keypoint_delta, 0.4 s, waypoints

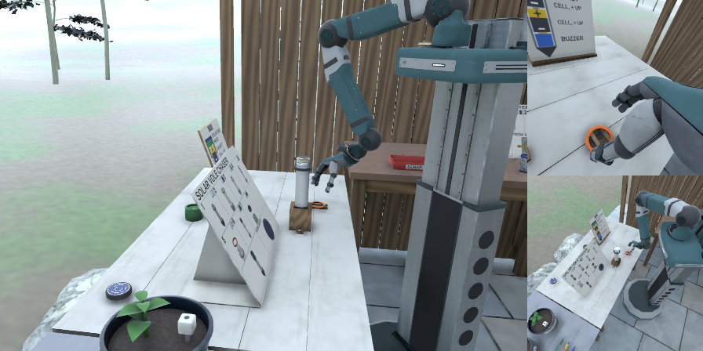R 212 474 1341, -40 90 -19, -38 3 93, 74, tips 15 2 125, 21 91 126, 4 91 125. Base. Camera 561, 0 31 95, 100 -1 0

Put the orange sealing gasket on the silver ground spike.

R510529502486500511497495505t500500500i500500500m500500500
